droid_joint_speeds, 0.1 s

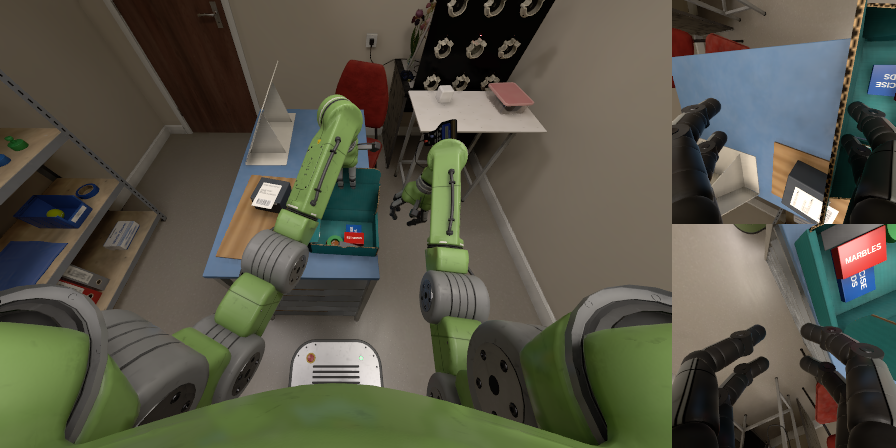R joints 7 -14 86 40 63 -142 -15, 519 -221 974, 5 13 -99, 41 90 14, 32, tips 18 -24 147, 18 24 147, -18 24 146, -18 -24 147. L joints -25 13 72 34 33 -113 55, 642 -39 1077, 45 -13 -89, -89 5 -45, 120, tips 19 68 146, 18 -68 146, -18 -68 147, -18 69 146. Torso joints 738. Base. Head 0 57. Camera 103 -1 1571, 54 0 -84, 0 -100 0

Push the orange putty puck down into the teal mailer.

[-0.27, -0.79, 0.03, 0.94, -0.36, 0.15, -0.52, 0.75, 0.000, 0.000, 0.000, 0.000, 0.000, 0.000, 0.000, 0.000, 0.000, 0.000, 0.000, 0.000, 0.00, 0.00, 0.00, 0.00, 0.00, 0.00, 0.00, 0.05, 0.000, 0.000, 0.000, 0.000, 0.000, 0.000, 0.000, 0.000, 0.000, 0.000, 0.000, 0.000, 0.000, 0.000, 0.000, 0.00, 0.00, 0.00]
